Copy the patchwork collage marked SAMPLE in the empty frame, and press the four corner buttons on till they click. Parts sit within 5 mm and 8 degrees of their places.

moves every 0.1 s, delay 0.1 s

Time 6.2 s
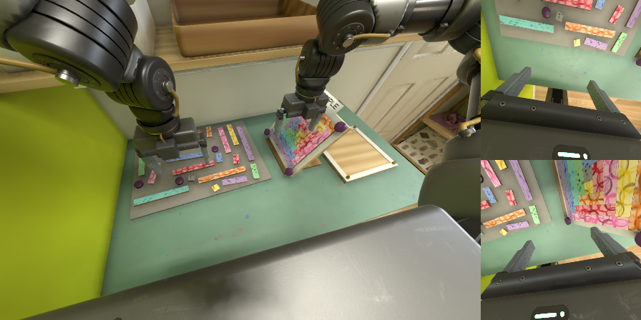C553 R544589348500600500597500524110e601510331 L464582309500600500597500523110e417476283 E486553

hold
R500498500 L500498500
R500494500e500495500 L500494500e500495500
R500489500e500488500 L500489500e500488500
R500483499e500482500 L500483500e500482501
R500478499e500478500 L500478499e500478500
R500473500e500475499 L500473499e499475498
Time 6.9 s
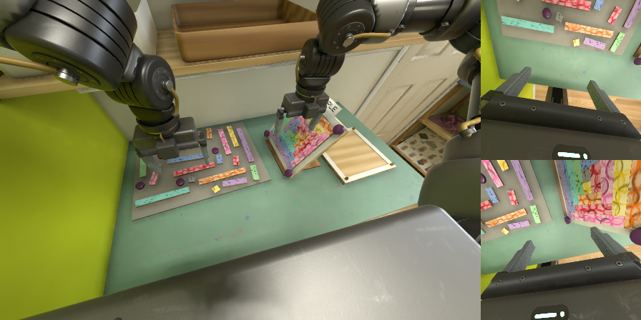C553 R544589348500600500597500524110e601510331 L464582309500600500597500523110e417476283 E486553

R500471500e500474499 L500472500e499474497
R499474500e500476500 L500474500e499476498
R499477500e500478500 L500477500e500478500
R500478500e500478500 L500478500e500478500
R500477500e500477500 L500477500e500477499
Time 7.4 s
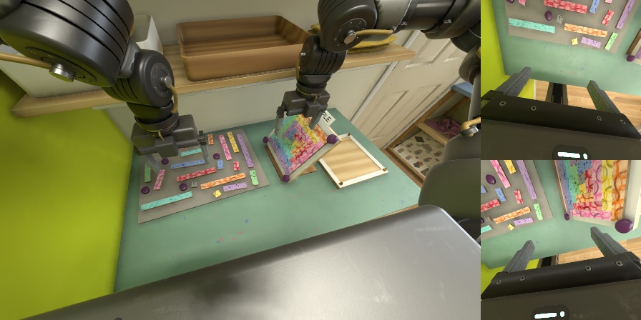C553 R544588348500600500597500524110e601510331 L464581309500600500597500523110e417476282 E486553

R500478500e500478500 L500478499e500478500
R500477500e500477500 L500477499e500477500
R500477500e500477500 L500477500e500477500
R500478500e500478500 L500478500e500478501
R500478500e500478500 L500478500e500478501
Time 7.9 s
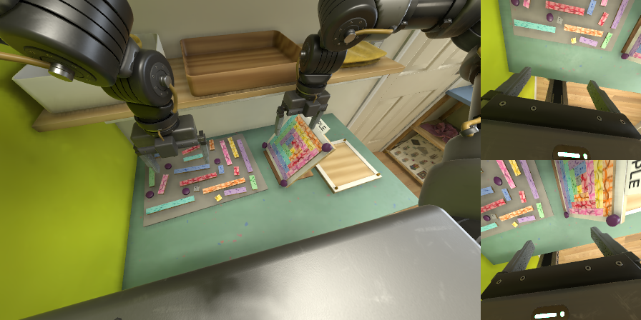C553 R544587348500600500597500524110e601509330 L464580309500600500597500523110e417476282 E486553

R500478500e500478500 L500478500e500478501
R500478499e500478500 L500478500e500477500
R500478499e500478500 L500478500e500477500
R500478499e500478500 L499478499e500478500
R500478500e500478500 L500478500e500478500
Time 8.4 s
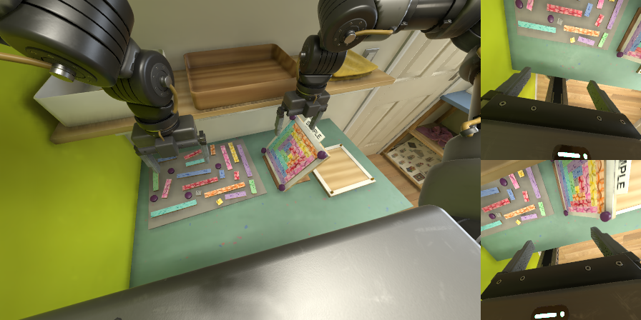C553 R544588348500600500597500524110e601510330 L464581309500600500597500523110e417476282 E486553

R500478500e500478500 L500479500e500479500
R500480500e500479500 L500480500e500479501
R500483500e500481502 L500483500e501481503
R500489500e500487502 L500489500e501486504
hold
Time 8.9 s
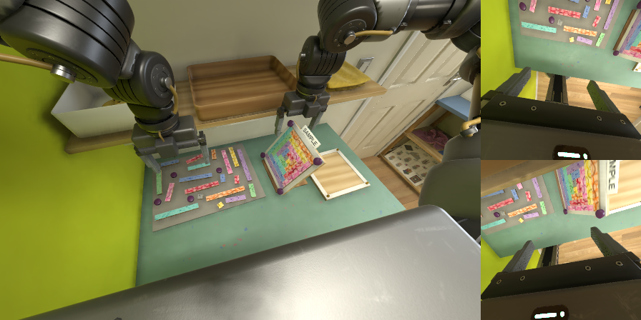C553 R544588348500600500597500524110e601510331 L464581309500600500597500523110e417476282 E486553

L499499500
hold
hold
hold
B499500500
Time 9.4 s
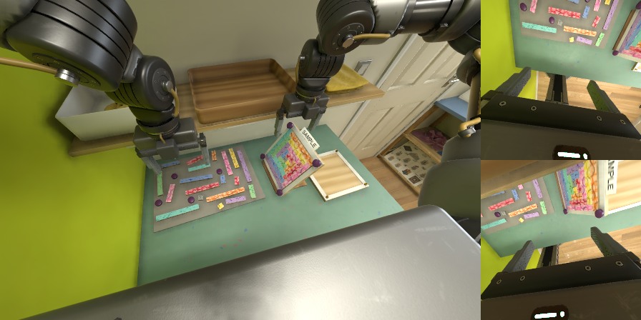C553 R544589348500600500597500524110e602510331 L464582309500600500597500523110e417476283 E486553

B493500500
B482500500
B468500500
R501497494 B456500500
L502497492 B445500500
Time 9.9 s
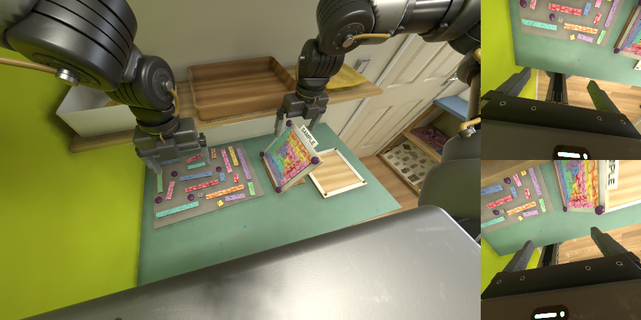C554 R544590347500600499597500524110e602510328 L464583309500600499597500523110e417476281 E486553

B439500500
B435500500
B433500500
B434500500
B441500500
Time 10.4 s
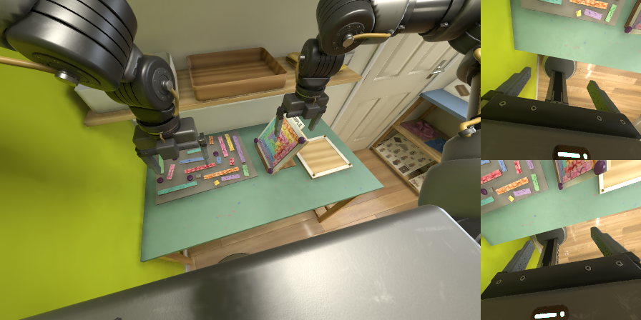C553 R544589348500600500597500524110e601510331 L464582309500600500597500523110e417476283 E486553

B449500500
B459500500
B472500500
B486500500
hold
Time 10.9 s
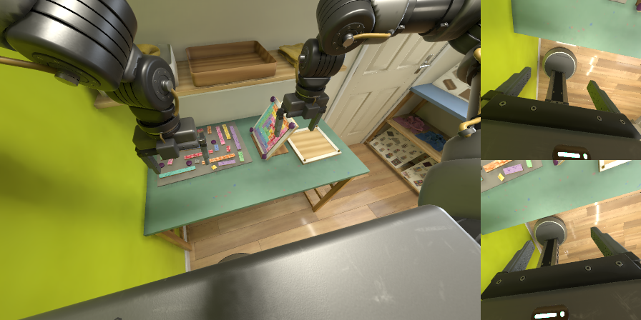C553 R544589348500600501597500524110e601511333 L464582310500600500597500523110e416477285 E486553

hold
hold
hold
hold
hold
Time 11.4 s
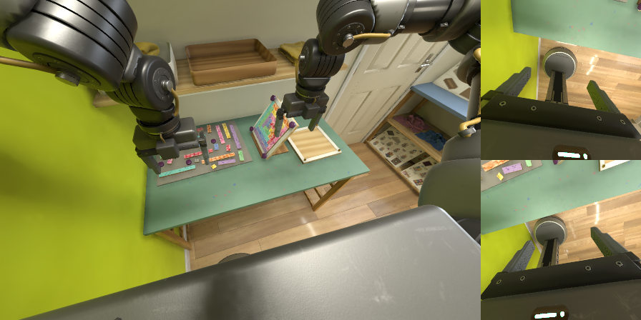C554 R544589348500600500597500524110e602510330 L464582309500600499597500523110e417476282 E486553

hold
hold
hold
L501501503
L504502508501499499500
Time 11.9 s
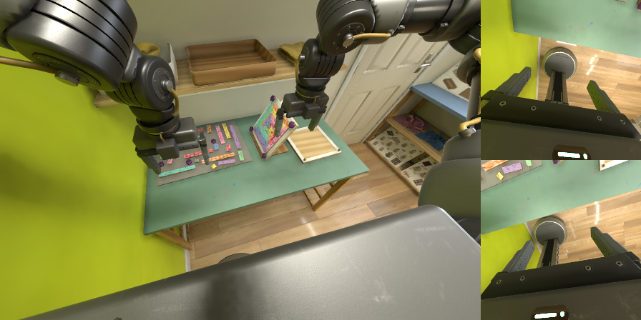C553 R544589348500600500597500524110e602510331 L464582309500600500597500523110e417476283 E486553

L509505519503497498500e502511513
L513510533505495497500e504519521
L517515547507493497500e506527529
L519520558508491496500e509535534
L520525564509489496500e511543537
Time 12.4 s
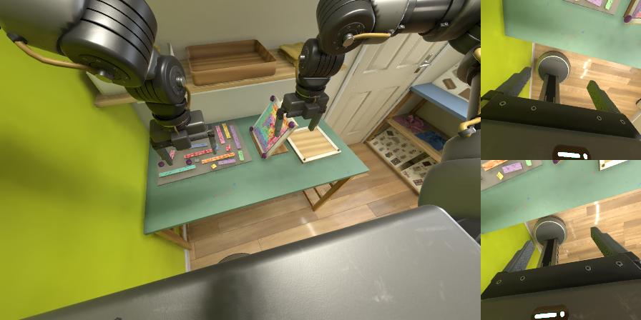C553 R544589348500600500597500524110e601510332 L467585319503600504596496528110e419483291 E486553

L518532567510487497500e513551538
L514537565510485498500e515557537
L509542561509484499500e516561534
L504547553507483501500e517565530
L498552544506483503500e518564524
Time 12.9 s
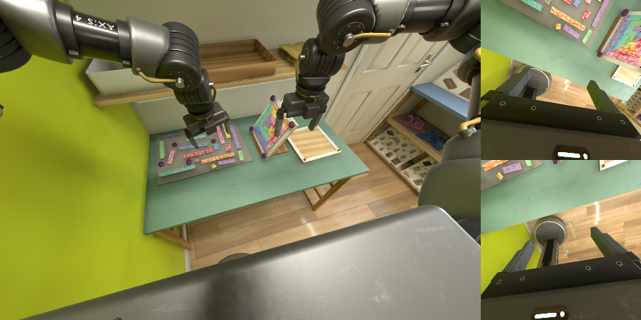C553 R544589348500600500597500524110e601510331 L476600350505598519588487546110e425508309 E486553

L493553534504483504500e517563518
L490550524502484505500e517558512
L489546513501486505500e516551508
L490540506500489505500e513541504
Re500500500 L490532501500492504500e511532502
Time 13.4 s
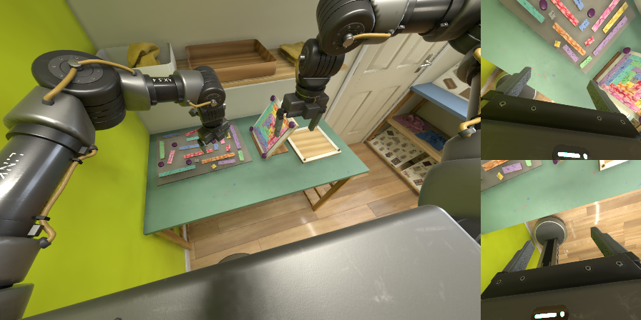C553 R544589348500600500597500524110e601510331 L473627368492597524571489570110e434538317 E486553

L494522499500494503500e507523501
L496511499500497502500
L499503500500499501500
L499500500
hold
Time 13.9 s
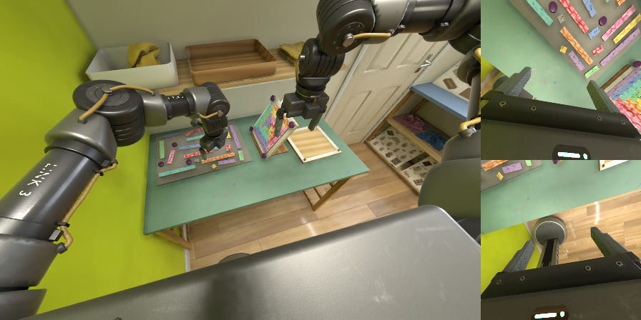C553 R544589348500600500597500524110e601510331 L471637369485596522565492576110e437548318 E486553

hold
hold
L502500500
L506501500501498498500
L512503500502495495500e500508501
L518504500503492492500e497513500
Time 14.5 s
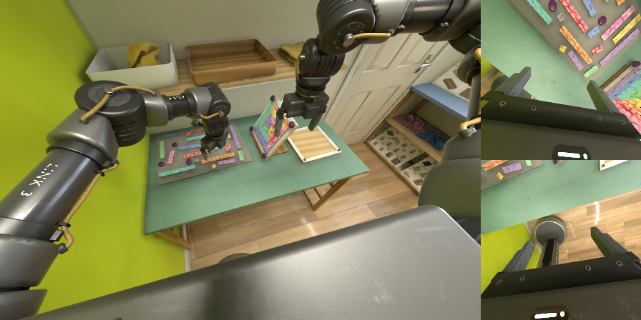C553 R544589348500600500597500524110e601510331 L472637369486596523563491577110e438548318 E486553

L523505500503489490500e498517499
L527505501504486488500e497521498
L530505502504482485500e498526498
L530505503504479483500e496530497
L528503505504475481500e493533495
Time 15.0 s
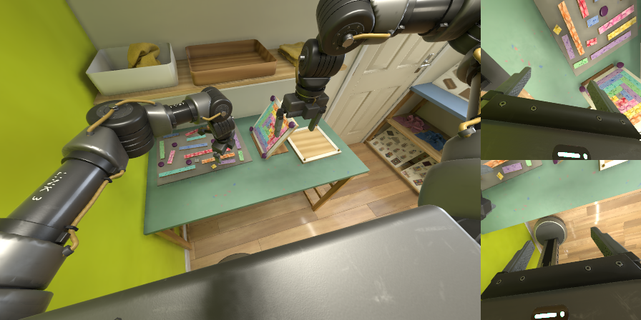C553 R544589348500600500597500524110e602510331 L483639369498596527544477587110e437557317 E486553

L524502506503470480500e495535494
L518502508502466479500e494537492
L510504509500463479500e494540489
L499507510498459479500e493542487
L488511509496457481500e493542484
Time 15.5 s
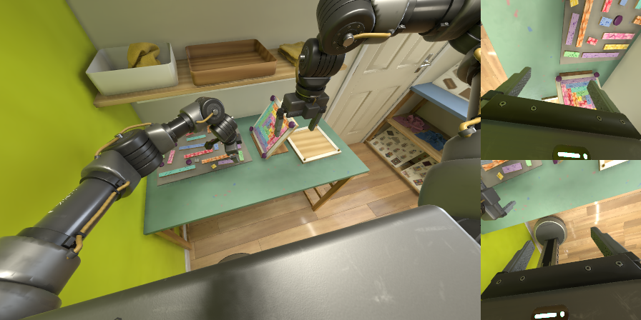C553 R544589348500600500597500524110e601511331 L494641373515593534477469592110e435575314 E486553

L478516507494455482500e493543482
L469522504492453484500e493541480
L460529499490452485500e493542478
L454534492489453488500e493540476
L449539485487454490500e493539474
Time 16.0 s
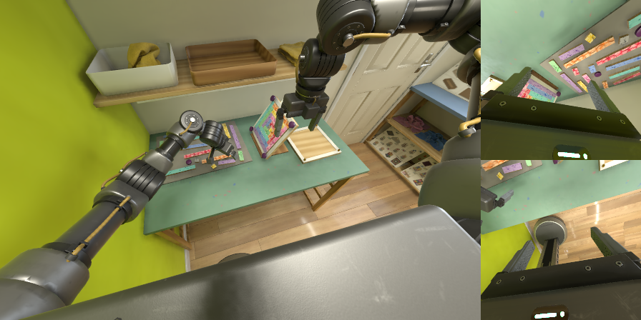C553 R544589348500600500597500524110e601510331 L480651375514593534412496547110e432595305 E486553

L449541478487456493500e495535473
L449544472486458495500e495533473
L452543468486462497500e496529474
L456540465487466499500e497525476
L462536465488470500500e497522478
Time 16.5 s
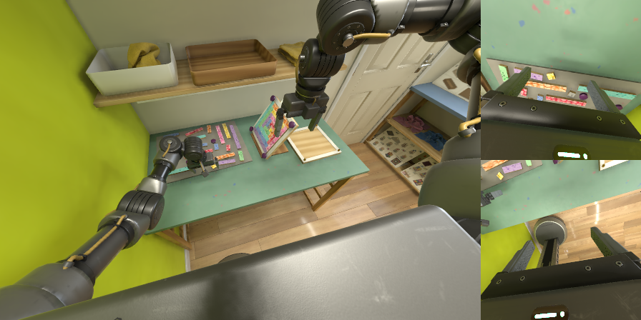C553 R544589348500600500597500524110e602510331 L457670364505598519402509482110e429612292 E486553

L469530467489475500500e498518481
L474524471490480501500e499514484
L481518476492485501500
L488513483495490501500
L494507491
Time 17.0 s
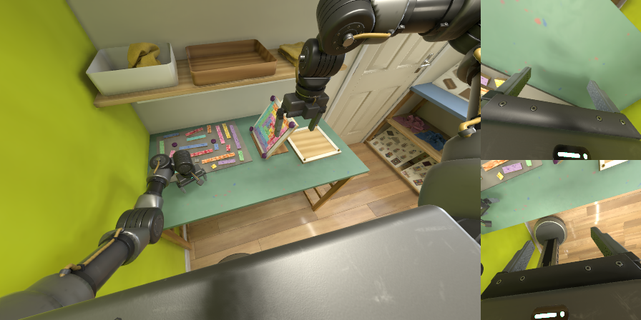C553 R544589348500600500597500524110e602510331 L441685348500600501419501441110e428621283 E486553

hold
hold
hold
L493499497500496500500
L485499494499492500500e503508490
L475499490499485500500
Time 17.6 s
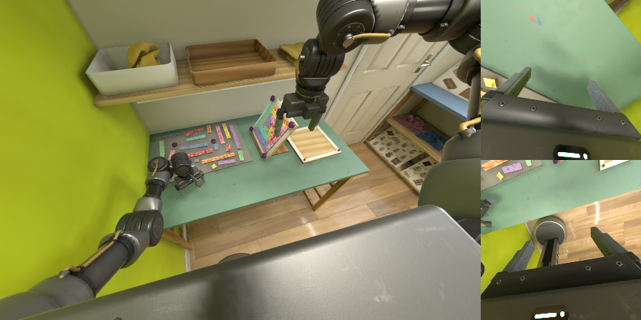C553 R544589348500600500597500524110e601510331 L439686346500600500423500437110e427622281 E486553

L470500487500479500460
L465499485501475501460
L465500485500474501460
L465500485500474500460
L465500486500475500460
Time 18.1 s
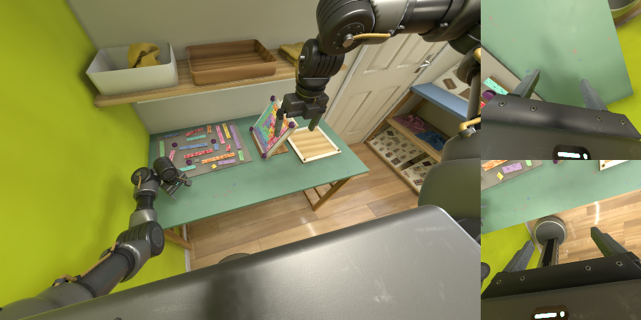C553 R544589348500600500597500524110e602510331 L425686340500600500448500415079e428628273 E486553

L467500486500478500466
L470500488500482501500
L477500490500490501500
L483500493
L492499497
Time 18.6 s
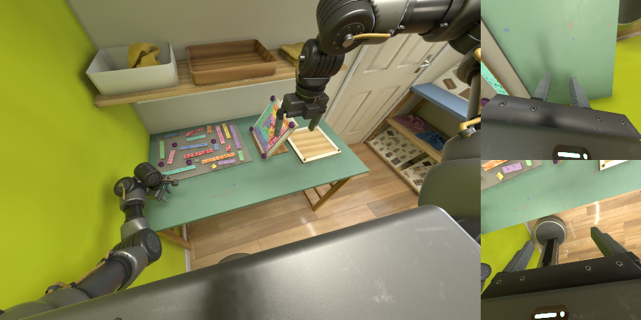C553 R544589348500600500597500524110e602510331 L409686334500600500480500402035e426630268 E486553

L497500499499500500500
hold
L501500500500500500500
hold
hold
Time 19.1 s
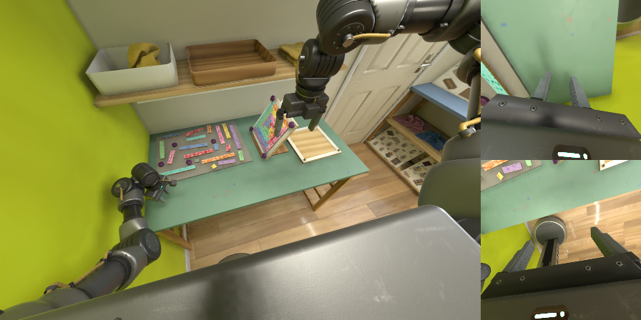C553 R544589348500600500597500524110e601510331 L407686333499600500480500402035e425630268 E486553

B501500496
B506500486
B513500470
R502501502 L501500502 B520499454
B526499441
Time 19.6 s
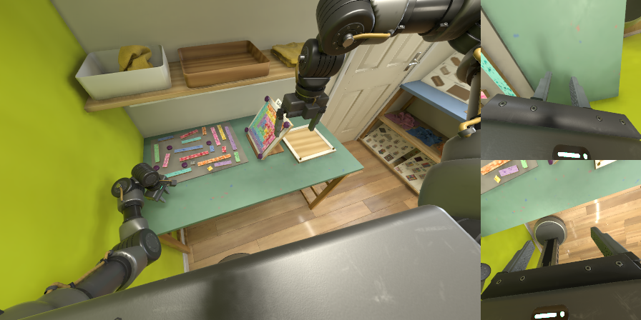C553 R544589348500600500597500524110e602510332 L408686334500600500479500402035e425631269 E486553

L502500503 B530498432
R502501501 L502500502 B532498427
B533498424
B532498427
B529498433
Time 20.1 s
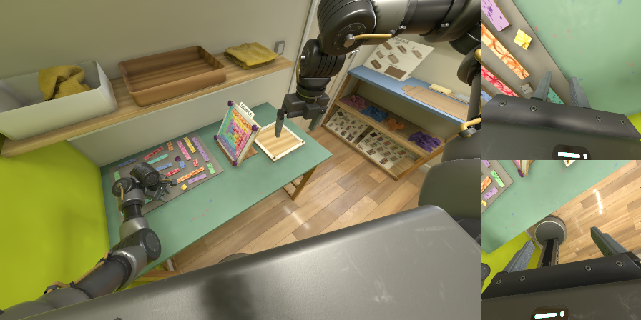C553 R544589348500600500597500524110e602511331 L408686334500600500479500402035e425630268 E486553

B526498441
B520499455
L499500498 B513499471
R498499498
L497499496
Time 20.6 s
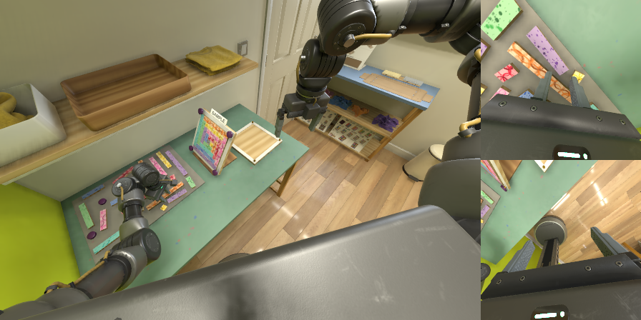C554 R544590348500600500597500524110e601510330 L408686333499600499479499402035e424630266 E486553

R497498497
hold
hold
hold
hold
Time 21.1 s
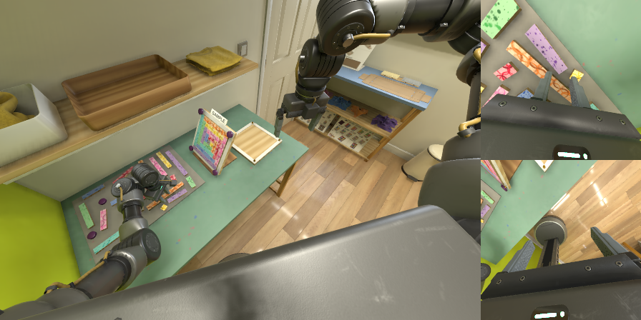C553 R544589348500600500597500524110e602510331 L408686333500600500479500402035e425630267 E486553

hold
hold
hold
R500500500
L497500499500498500500
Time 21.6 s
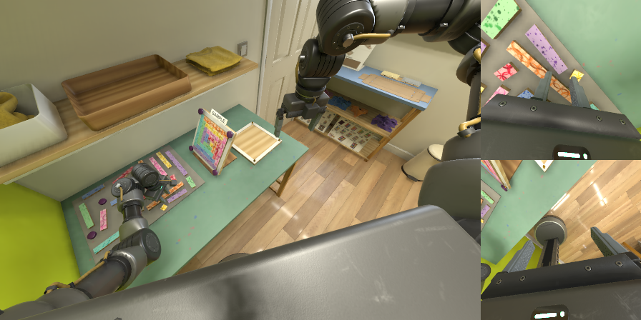C553 R544589348500600500597500524110e602510331 L408686334500600500479500402035e425630268 E486553

L490500496500495500500
L479500492500489500500
L470500488500481500500
L464500485500475500500
L463500485500473500500
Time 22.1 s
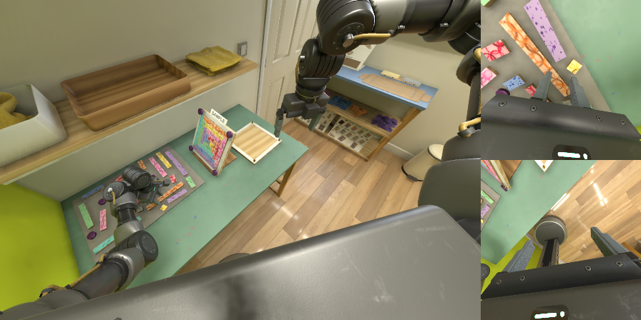C553 R544589348500600500597500524110e601510331 L400686331500600500494500400035e423631266 E486553

L463500486500474500500
L463500486500474500500
L464501486500476500500
R500500500 L466502487500478500500
L473505490500485501500
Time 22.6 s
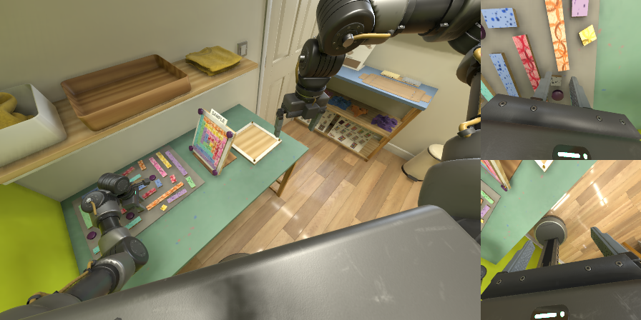C553 R544589348500600500597500524110e601510331 L380686323500600500542500409035e416632262 E486553

L483509494500493501500
L492509496
hold
L501501500501500500500
hold
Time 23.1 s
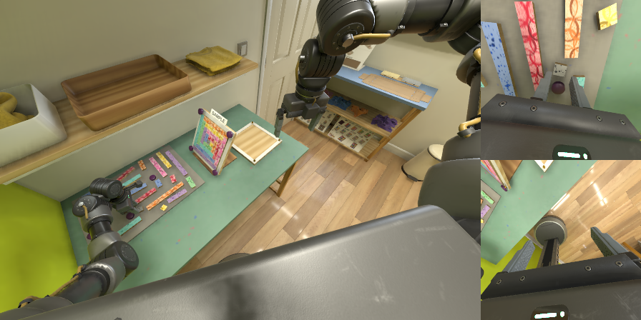C553 R544589348500600500597500524110e602511331 L374689321500600499550500414035e410631259 E486553

hold
hold
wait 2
L501503502
L501507504500501500500
L501512503
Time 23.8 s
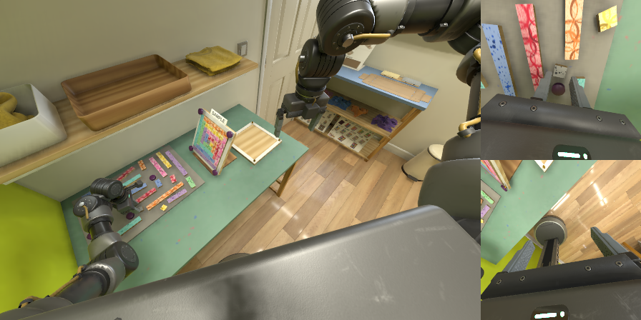C553 R544589348500600500597500524110e602511331 L374690321500600500551500414035e410632259 E486553

L500514501
L500514500
L500510500500500500500
L500505499
L500502500
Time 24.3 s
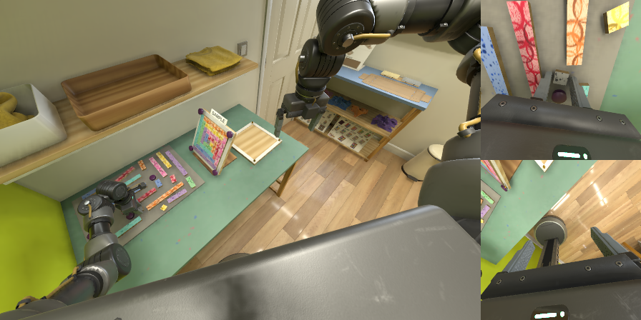C553 R544589348500600500597500524110e602511331 L375696322500600500550500413035e406631257 E486553

L500500500
hold
hold
L500500500500500500485
hold
hold
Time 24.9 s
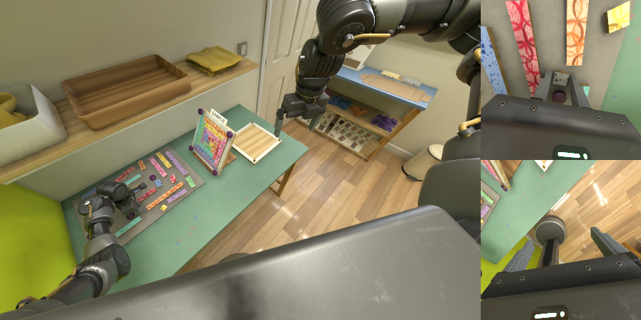C553 R544589348500600500597500524110e602511331 L375696322500600500550500413033e406631257 E486553

hold
hold
L500500500500500500493
L500500500500500500504
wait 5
L501493500
L503485499501500500500
L511477496503498499500
L519476491505495499500
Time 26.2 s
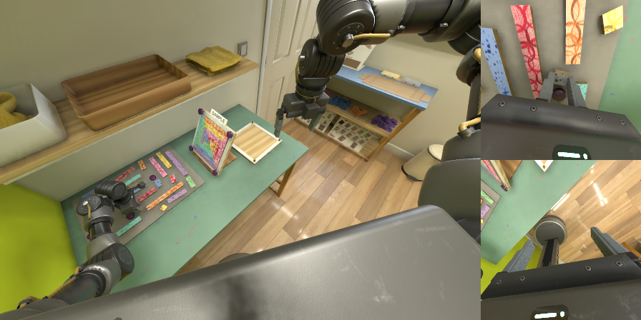C553 R544589348500600500597500524110e602510331 L375692322500600501550501413025e408631257 E486553

L525483488504492499500
L524492486503492499500
L515498491
L505501496500498500500
L500501500500499500500
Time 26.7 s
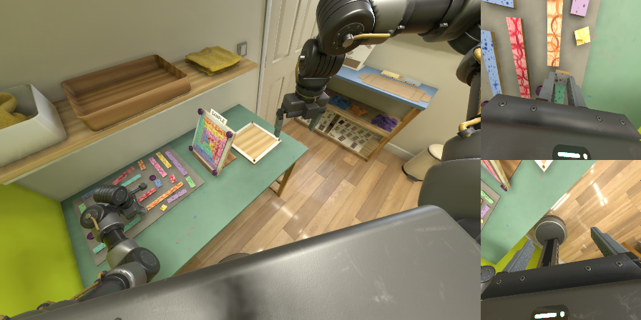C553 R544589348500600500597500524110e601511331 L384686317501600507558505419025e425636255 E486553

hold
hold
hold
Le501502495
Le503503492
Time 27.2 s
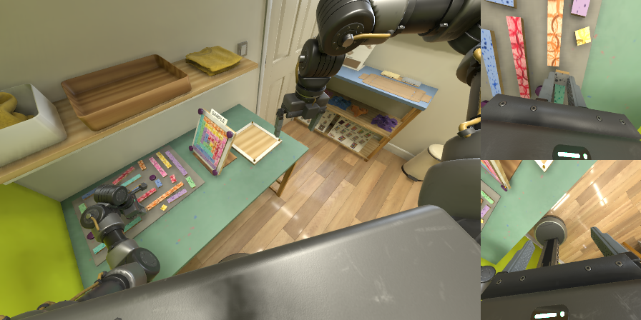C553 R544589348500600500597500524110e602511331 L385687317501600507559505419025e425636255 E486553

Le503504490
hold
Le501503491
hold
L507499497501498500500e507504488
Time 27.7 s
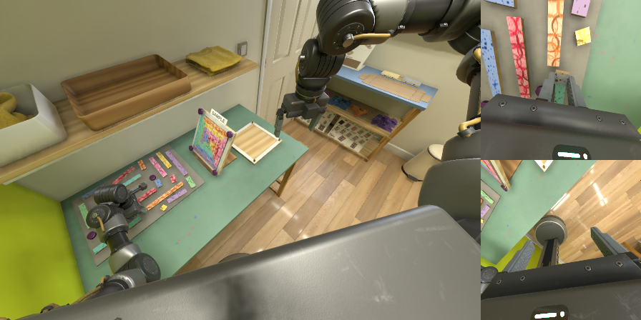C553 R544589348500600500597500524110e602510331 L385687317501600507559505419025e426637251 E486553

L516498492502495500500
L530499484503490499500
L541499479504486499500
L549500475503484498500
L551500473501484498500
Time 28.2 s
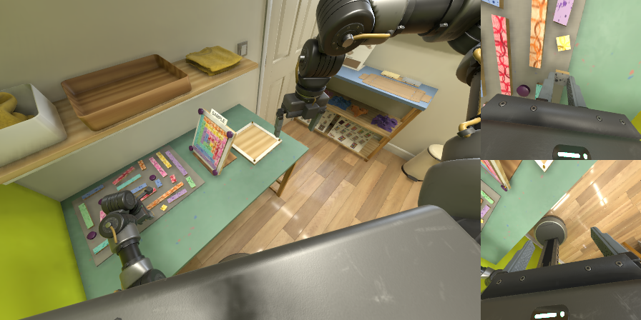C553 R544589348500600500597500524110e602511331 L397686310501599512570508429025e436640241 E486553

L550501473500484498500
L550501473499483497500
L549501474498484497500
L547501474498485497500
L542501477498487497500e497498467
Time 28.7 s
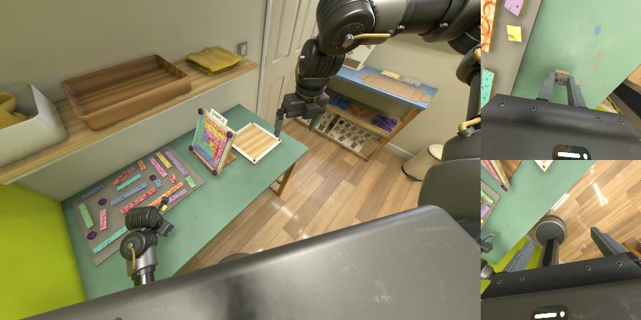C553 R544589348500600500597500524110e602511331 L422686297501599511587505452025e446642220 E486553

L536501480498491498500e496498475
L526500486498496499500e495499485
L518500490498499499500e497499492
L509501494498500499500e499499497
hold
